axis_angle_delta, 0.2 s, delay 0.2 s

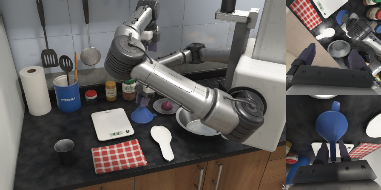R 504 -92 94, 11 22 -97, -88 47 1, 31. L 448 -20 395, 0 0 -100, 0 -100 0, 94. Base. Camera 26 929 849, 36 -77 -54, -90 -43 1

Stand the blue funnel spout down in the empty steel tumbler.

right position: 0.0 0.0 0.0; rotation: -0.97 -0.03 -0.23 0.1; gripper: 2.6
base: 0.0 0.0 0.0
